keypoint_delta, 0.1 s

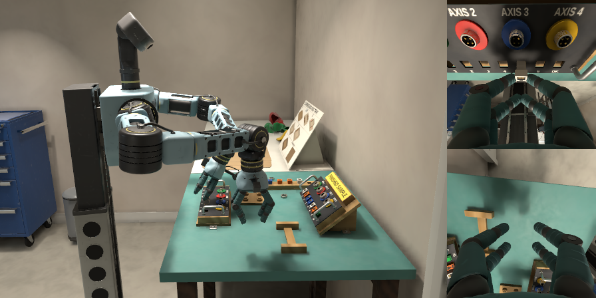R 67 450 964, 0 100 0, -100 0 -8, 38, tips 18 -27 131, 19 27 131, -19 26 131, -19 -26 131. L -90 488 1239, -50 87 2, -3 0 -100, 13, tips 19 14 130, 19 -15 131, -19 -7 128, -19 6 128. Base. Camera 561, -1 26 97, 100 3 0

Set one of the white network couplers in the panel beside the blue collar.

R500500500505500500496500499t500500500i500501500m500500500r500500500 L505504500492494513491495487t500494498i500512496m500501500r500499500 B500500500
